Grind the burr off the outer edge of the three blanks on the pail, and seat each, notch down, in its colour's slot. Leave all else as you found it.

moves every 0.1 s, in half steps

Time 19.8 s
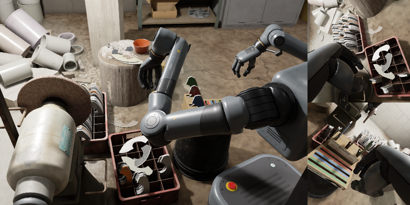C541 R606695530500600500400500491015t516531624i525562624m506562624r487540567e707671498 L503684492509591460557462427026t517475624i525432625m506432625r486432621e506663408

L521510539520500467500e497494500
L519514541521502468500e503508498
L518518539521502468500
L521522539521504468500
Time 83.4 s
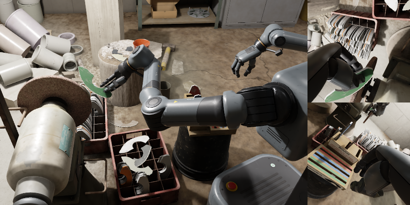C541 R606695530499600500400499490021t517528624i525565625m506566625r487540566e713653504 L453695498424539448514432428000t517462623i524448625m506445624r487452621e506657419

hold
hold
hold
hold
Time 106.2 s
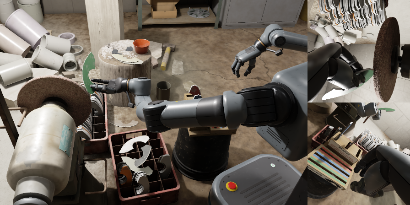C541 R606695530499600500400499490021t517528624i525565625m506566625r487540566e713653504 L437696504406473481532435431000t517462623i524448625m506445624r487452621e506659418

hold
L498500501
L498498501498500501500
L498498501
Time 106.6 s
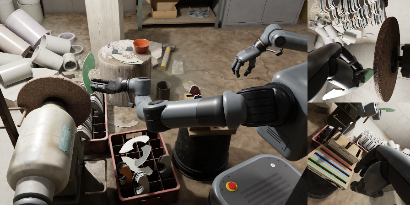C541 R606695530499600500400499490021t517528624i525565625m506566625r487540566e713653504 L437696504406472481533435431000t516462623i524448625m506445624r487452621e506659418

hold
L498500501501500502500
L498498501
L504496502502498499500
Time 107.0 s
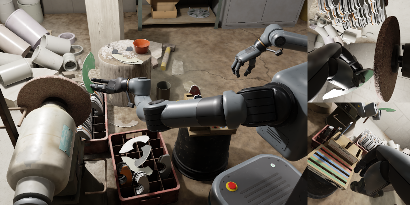C541 R606695530499600500400499490021t517528624i525565625m506566625r487540566e713653504 L437696505406472481533435431000t516462623i524448625m506445624r487452621e507659419

L510494503503498498500
L515494503510502497500
L516492498520506497500
L516490495529508498500
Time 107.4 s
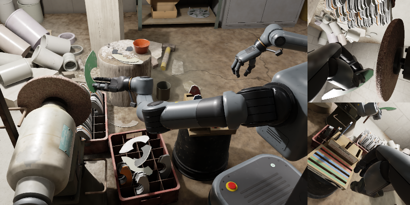C541 R606695530499600500400499490021t517528624i525565625m506566625r487540566e713653504 L440695505405476480530442424000t516462623i524448625m506445624r487452621e506659417

L518490494532508498500
L519490495532510498500
L519490495533510500500e492492471
L518490494533510500500
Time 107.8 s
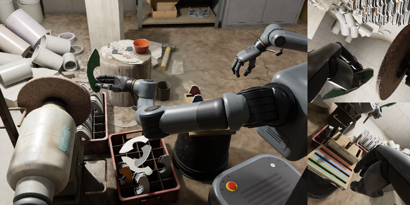C541 R606695530499600500400499490021t517528624i525565625m506566625r487540566e713653504 L444693504403483482523462411000t516462623i524448625m506445624r487452621e504658410

L518490494532510498500
L516492495527508499500
L512494496522506498500
L506496498
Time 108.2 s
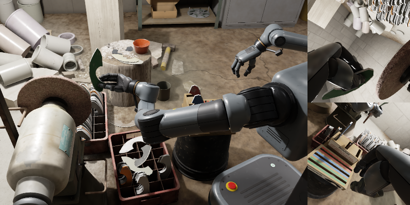C541 R606695530499600500400499490021t517528624i525565625m506566625r487540566e713653504 L447692503402488485518478404000t516462623i524448625m506445624r487452621e503658405

hold
L500498500501500502500
hold
hold
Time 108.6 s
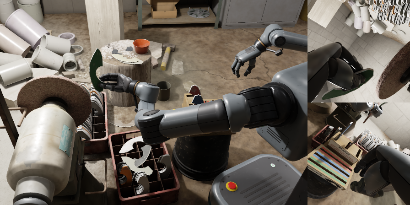C541 R606695530499600500400499490021t517528624i525565625m506566625r487540566e713653504 L447692503402487485518479404000t516462623i524448625m506445624r487452621e503658405

hold
hold
hold
hold
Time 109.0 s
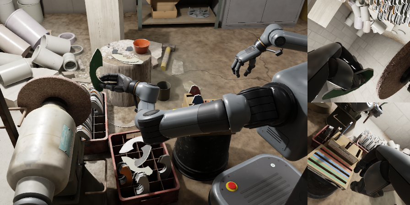C541 R606695530499600500400499490021t517528624i525565625m506566625r487540566e713653504 L447692503402487485518479404000t516462623i524448625m506445624r487452621e503658405

hold
hold
hold
L502502499492494493500
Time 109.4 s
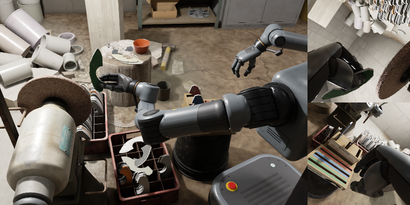C541 R606695530499600500400499490021t517528624i525565625m506566625r487540566e713653504 L447692503402487484518478404000t516462623i524448625m506445624r487452621e503658405

L502504499484488487500
L503504500481484482500
L503504500478482479500
L503504500477482480500
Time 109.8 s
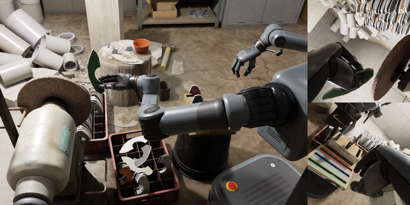C541 R606695530499600500400499490021t517528624i525565625m506566625r487540566e713653504 L447693502403496476524464410000t516462623i524448625m506445624r487452621e504658408

L503506500477482480500
L502506499477480480500
L502506499475480479500
L503506498480482478500
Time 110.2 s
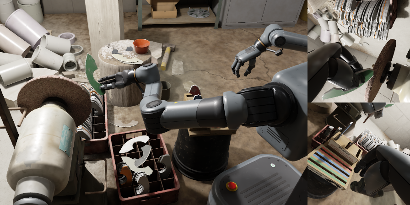C541 R606695530499600500400500490021t517528624i525565625m506566625r487540566e713653504 L448695502407504462529444422000t516462623i524448625m506445624r487452621e505658416

L506504498484482477500e507492538
L509500495493482475500
L511498494503480472500
L514498492509480470500t508469485i498522488m500512493
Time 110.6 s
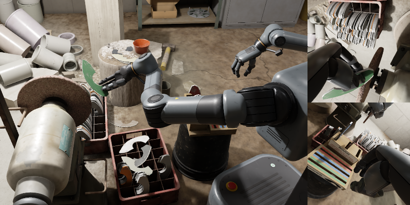C541 R606695530499600500400499490021t517528624i525565625m506566625r487540566e713653504 L450696500417522448527434429000t517462623i524448625m506445624r487452621e506657422

L513496490510482471500
L509496493509484475500
L508496494508486481500
L505498496504492489500
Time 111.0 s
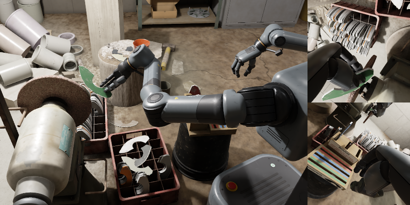C541 R606695530499600500400499490021t517528624i525565625m506566625r487540566e713653504 L453696498428538442523434428000t517463623i524448625m506446624r487452621e507656423

hold
hold
hold
hold
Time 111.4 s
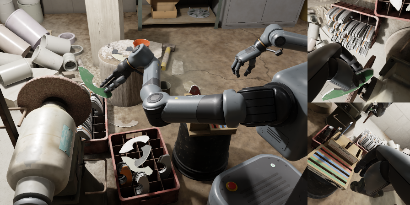C541 R606695530499600500400499490021t517528624i525565625m506566625r487540566e713653504 L453696498429539442523434428000t517463623i524448625m506446624r487452621e507656423

L500498500
hold
hold
hold
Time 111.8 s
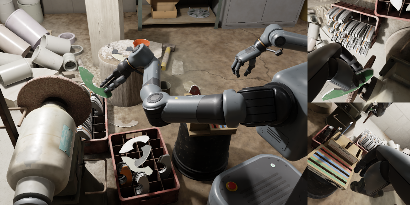C541 R606695530499600500400499490021t517528624i525565625m506566625r487540566e713653504 L453696498429538442523434428000t517463623i524448625m506446624r487452621e506656423

hold
L492506496498500501500
L485510494497500500500
L486510496
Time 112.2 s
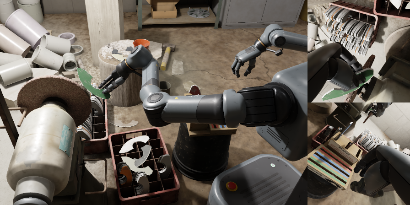C541 R606695530499600500400499490021t517528624i525565625m506566625r487540566e713653504 L451697497429538441523433429000t517463623i524448625m506446624r487452621e507656423

L493504498499498498500
L497500500500496497500
L500500500500496497500
L499500498
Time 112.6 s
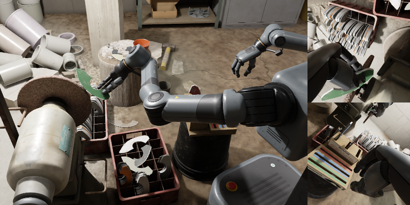C541 R606695530499600500400499490021t517528624i525565625m506566625r487540566e713653504 L450698497431539439523433430000t517463623i524448625m506446624r487452621e507656424

hold
hold
hold
hold
